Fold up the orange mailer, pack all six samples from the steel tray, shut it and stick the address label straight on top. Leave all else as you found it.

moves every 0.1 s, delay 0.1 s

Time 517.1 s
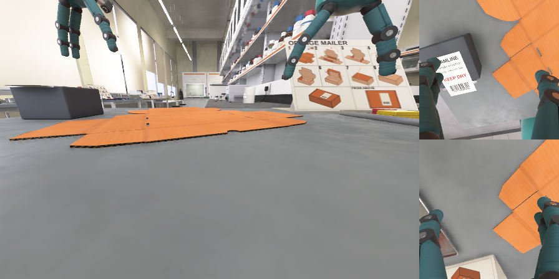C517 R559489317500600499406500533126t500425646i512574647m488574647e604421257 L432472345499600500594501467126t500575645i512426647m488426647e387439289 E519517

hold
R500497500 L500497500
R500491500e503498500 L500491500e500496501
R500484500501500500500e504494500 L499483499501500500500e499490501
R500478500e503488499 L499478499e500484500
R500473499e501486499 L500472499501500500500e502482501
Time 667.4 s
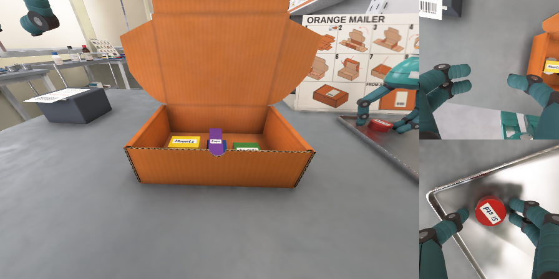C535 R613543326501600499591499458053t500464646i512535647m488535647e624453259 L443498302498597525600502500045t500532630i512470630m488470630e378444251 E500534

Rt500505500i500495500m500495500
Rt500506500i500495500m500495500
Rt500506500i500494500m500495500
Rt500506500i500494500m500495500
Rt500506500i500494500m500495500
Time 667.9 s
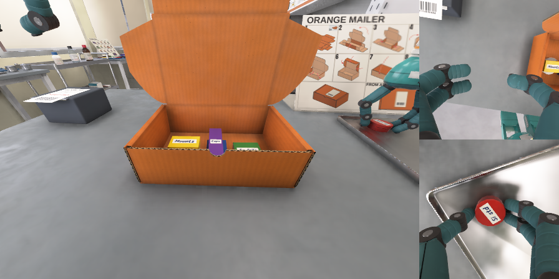C535 R613543326501600499591499458038t500472646i512527647m488528647e624453259 L443498302498597525600502500045t500532630i512470630m488470630e378444251 E500534

Rt500501500i500500499m500495500
Rt500503499i500497499m500499500
Rt500508497i500493498m500496498
Rt500513496i500490498m500493498
Rt500515495i500487497m500490497
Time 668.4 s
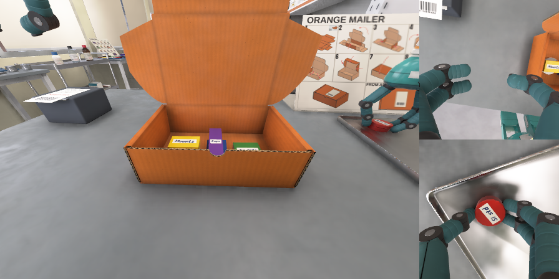C535 R613543326501600499591499458034t500474646i512527647m488525646e624453259 L443498302498597525600502500045t500532630i512470630m488470630e378444251 E500534

hold
hold
R500478500
R500456499
R498447498500503500500
R494451495500506500500
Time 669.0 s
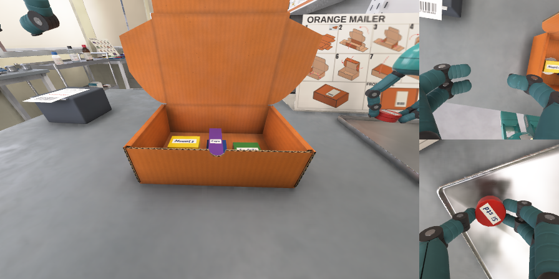C535 R613530326501600500590499457034t500475645i512526647m488525646e625446255 L443498302498597525600502500045t500532630i512470630m488470630e378444251 E500534

R482464487500510500500
R470478477500514500500e504483487
R463490471500516500500e504486487
R459497469500517500500e503492491
R459501469499517500500e503494492
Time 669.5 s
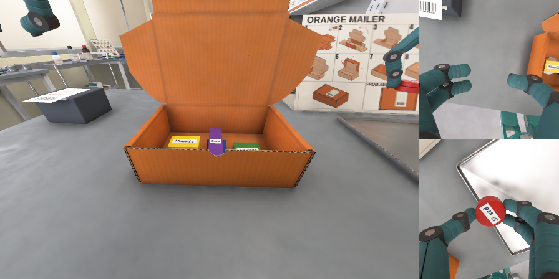C535 R599516315501600500578499437034t500475645i512526647m488525646e628438248 L443498302498597525600502500045t500532630i512470630m488470630e378444251 E500534

R459500469500516501500e500494496
R459500469500516501500e498494499
R458501470500517501500e495494504
R456501475500517501500
R453500482500517500500
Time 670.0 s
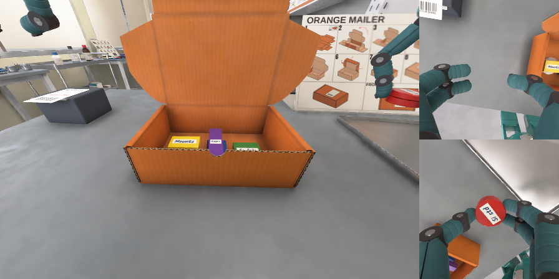C535 R576516298501600500555499416034t500475645i512526647m488525646e626435249 L443498303498597525600502500045t500532630i512470630m488470630e378444251 E500534

R451499493500517500500
R449500501499517501500
R448501505499517501500e464493534
R448500507500516501500e460493532
R448499507501516501500e459495529
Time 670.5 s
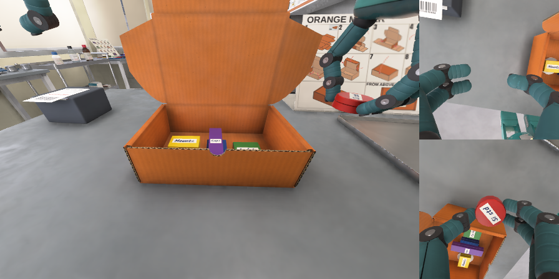C535 R548516296501600499526499403034t500475645i512526647m488525646e608432266 L443498302498597525600502500045t500532630i512470630m488470630e378444251 E500534

R449501506500517501500e458498527
R449500507500517501500e456498524
R452500506500515501500
R471500503500509500500
R491499501
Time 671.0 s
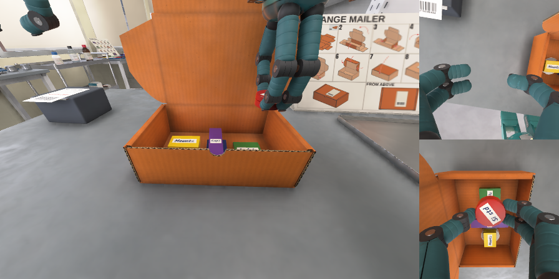C535 R522516300501600499497499400034t500475645i512526647m488525646e587431278 L443498303498597525600502500045t500532630i512470630m488470630e378444251 E500534

R500500500
hold
hold
hold
R501518499
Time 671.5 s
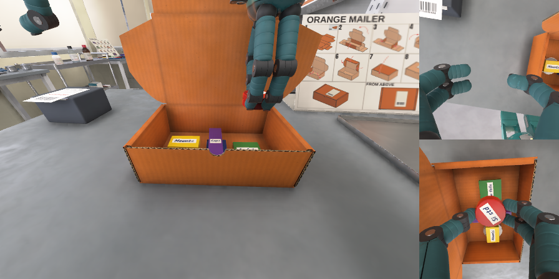C535 R521516300501600499495499400034t500475645i512526647m488525646e587431278 L443498303498597525600502500045t500532630i512470630m488470630e378444251 E500534

R502537498
R502545498
R501541499
R501531499
R501518499t500510497i500490498m500492498
